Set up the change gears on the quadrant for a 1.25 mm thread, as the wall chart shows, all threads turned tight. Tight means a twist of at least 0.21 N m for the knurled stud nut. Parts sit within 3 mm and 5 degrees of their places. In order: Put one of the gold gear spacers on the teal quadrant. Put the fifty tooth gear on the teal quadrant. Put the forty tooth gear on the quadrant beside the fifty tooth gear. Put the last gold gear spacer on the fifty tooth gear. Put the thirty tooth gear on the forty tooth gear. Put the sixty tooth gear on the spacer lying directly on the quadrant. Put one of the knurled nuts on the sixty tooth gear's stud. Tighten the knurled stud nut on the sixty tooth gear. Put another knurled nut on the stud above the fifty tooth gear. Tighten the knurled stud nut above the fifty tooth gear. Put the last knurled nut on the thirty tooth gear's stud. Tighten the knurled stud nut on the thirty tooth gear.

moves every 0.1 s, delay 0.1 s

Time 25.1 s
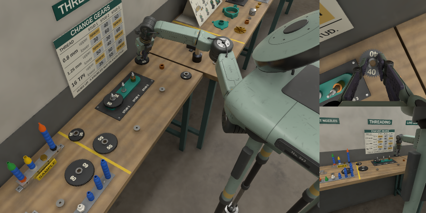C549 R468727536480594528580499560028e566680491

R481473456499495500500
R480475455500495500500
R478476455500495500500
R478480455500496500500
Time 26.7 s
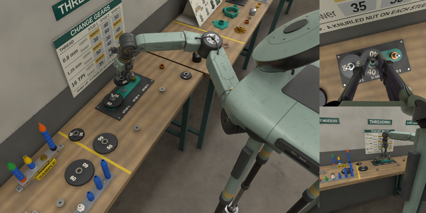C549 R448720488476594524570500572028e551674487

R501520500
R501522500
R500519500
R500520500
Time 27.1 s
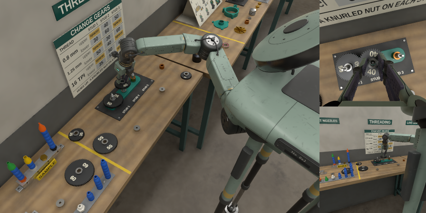C549 R448728489476594523569500572028e552678488

R501523499
R501519500
R500510500
hold
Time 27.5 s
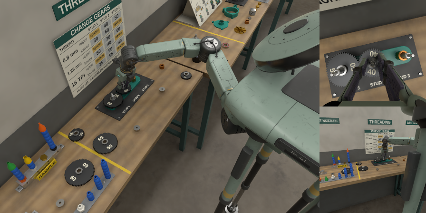C549 R448737489476594523569500572028e552681489

R500501500501500500510
hold
R501501499500500500500
hold
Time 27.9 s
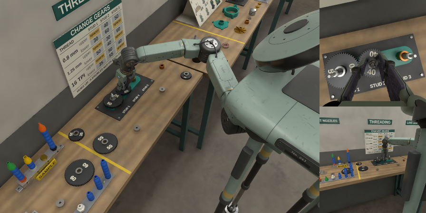C549 R448737489475594524569499572039e552681489

R500501500
hold
hold
hold
R500487500500500500509
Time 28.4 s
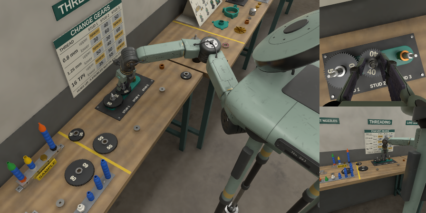C549 R448737488475594524569500572039e552682489

R501472501
R507461506
R514459512500501500500
R524469522500504500500
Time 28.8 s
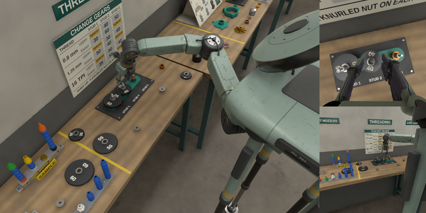C549 R450725490475594524569500572048e553677488

R533482529500506500500
R538491534500507500500
R539496535500507501500
R538500535500507500500
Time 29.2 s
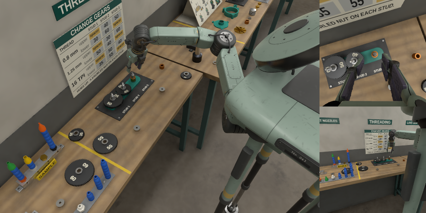C549 R466717505477594527576500565048e570673489

R537501536501506500500
R537502538501506500500
R537504538500507500500
R535508538500507500500
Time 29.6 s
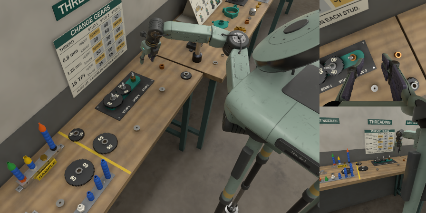C549 R482718522479593529582500557048e583674489

R533511538501507500500e519512500
R532516538501507500500e518514500
R529520534501506500500
R519525522
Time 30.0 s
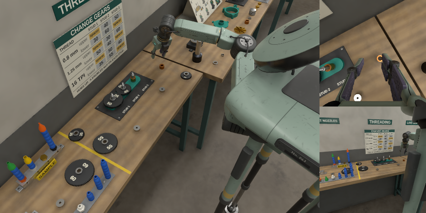C549 R496725538482593532587500549048e591680489

R509527511
R501520503
R500511501500501500500
R500505500
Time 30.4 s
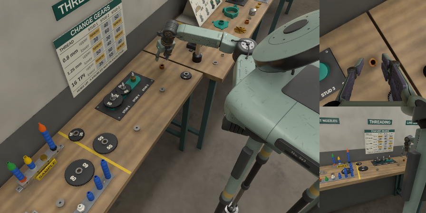C549 R498733541483593532588500548048e593684490

hold
hold
hold
R500510499
R500521499
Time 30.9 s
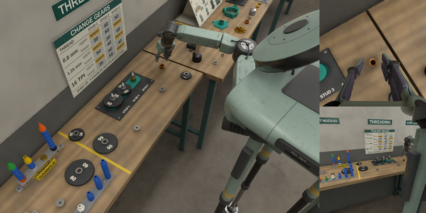C549 R498734541483593532588500547048e593685490

R500524500
R500520500
R501513500
R501507500
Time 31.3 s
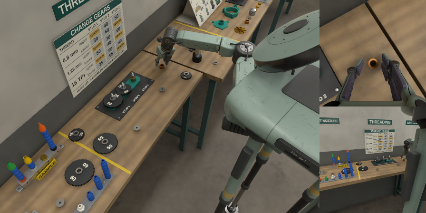C549 R498744541483593532588500547048e594689490

R500503500
R500502500
hold
R500500500500500500470
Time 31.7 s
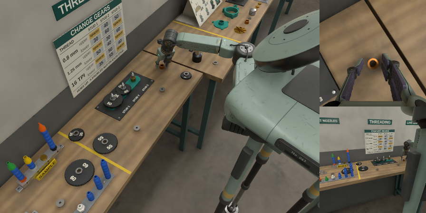C549 R498745541483593532588500547048e594690490

hold
hold
hold
hold
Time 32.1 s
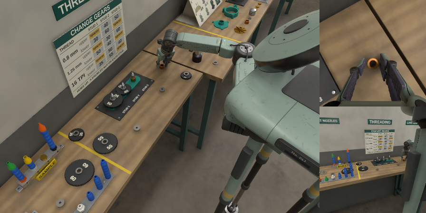C549 R498745541483593532588500547031e594690490

hold
hold
hold
hold
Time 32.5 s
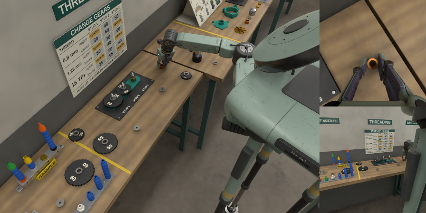C549 R498745541483593532588500547028e594690490

hold
R496488496
R490476489500499500500
R482469479500496500500
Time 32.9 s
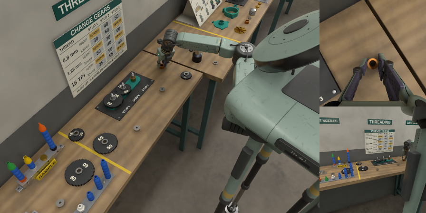C549 R497742540482593532588500548028e593687490

R475467471500494500500
R470471467500493499500
R469475465500494499500
R467478463500494500500
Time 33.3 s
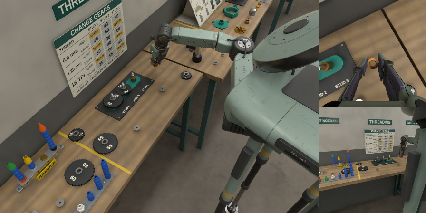C549 R486729527480593531583499555028e585679490

R466479462500493501500
R466482461499493500500
R465483461499493500500
R465484461500493500500
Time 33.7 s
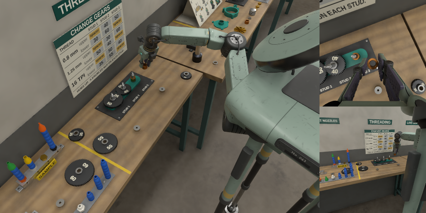C549 R471720510477593528578500563028e573674490

R466486462500493500500
R466486462500492500500
R464487460500492501500
R464488460500493501500
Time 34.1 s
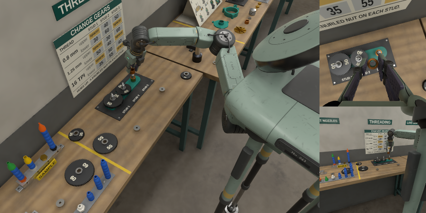C549 R456714492475593526570499572028e559670487

R466491461500494500500e464498492
R465498460500494500500e463501491
R466507462500494501500
R477519474500496501500
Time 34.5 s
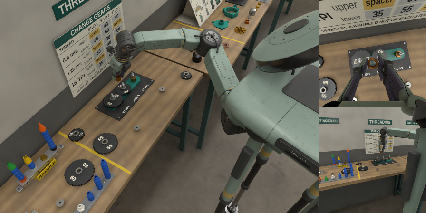C549 R441712475472593523563499578028e543669483

R488526485
R496522495499499500500
R499512499
R501505500
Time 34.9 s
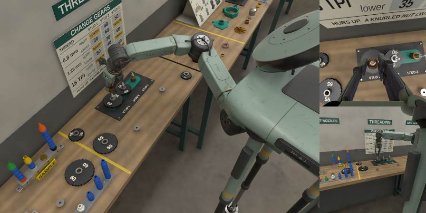C549 R436721469471593522561500580028e539673483

hold
hold
R500500500
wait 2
R500509501
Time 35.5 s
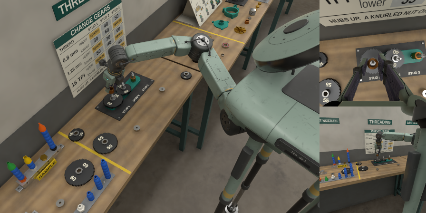C549 R436721469471593522561500580028e540673483

R500518501
R500519501
R500516500
R500515500
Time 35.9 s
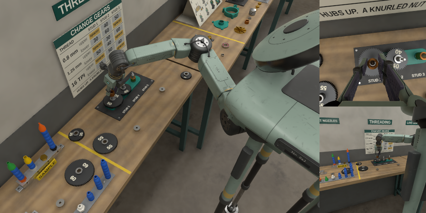C549 R436728469471593522561500580028e540676484

R500514500
R500510500
R500506500
hold
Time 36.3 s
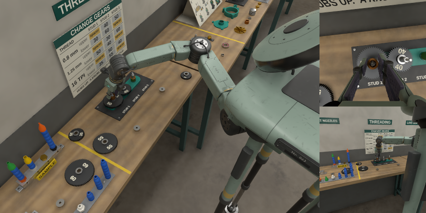C549 R436734469471593522561500580028e540679485

R500501500501500500510
hold
R500501500500500500500
hold
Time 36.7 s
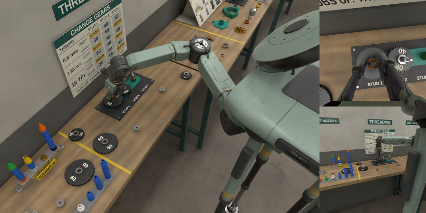C549 R436734469471593523561499580035e539679485

hold
hold
R502486501500500500509
R507472503
R520467510500503500500
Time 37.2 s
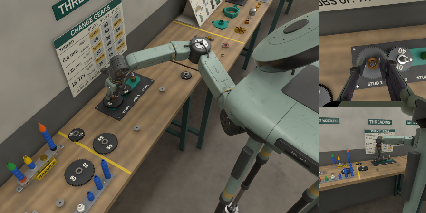C549 R437732469471593522561500580039e540678484

R534470517500506500500
R544479523499508499500
R547488525499509499500
R548494526499510499500
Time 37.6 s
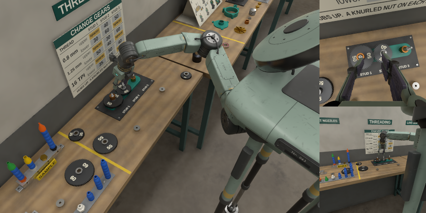C549 R452719478474593524568500574047e558671487

R549496526499510499500
R551496527500509499500
R551497527500509499500e547504500
R550499526499508499500e546506498
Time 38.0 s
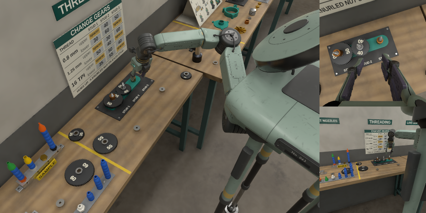C549 R471717488477594527576500565047e573670489

R549501526499508499500
R549502527499508499500
R548503527499508499500
R548504528500509499500
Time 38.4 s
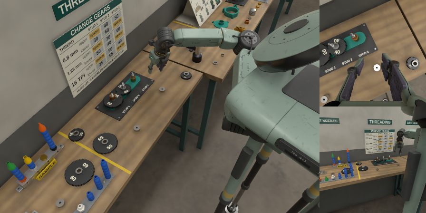C549 R495717501481594529584500554047e598673486

R548505527500510499500
R548506527499510499500
R547507527499509500500
R546511527500509499500
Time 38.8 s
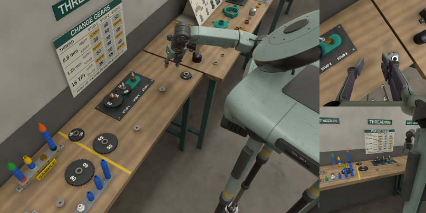C549 R516719513486594530591500541047e615676480

R544517525500509499500
R531525518500506500500e518518492
R518530511
R507523504
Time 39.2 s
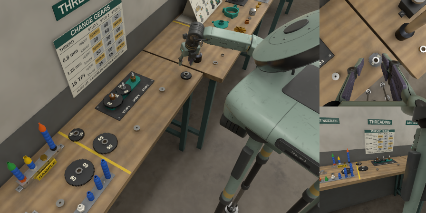C549 R532728523489594531595501531047e624683476

R502512501500500499500
R500506500
hold
hold
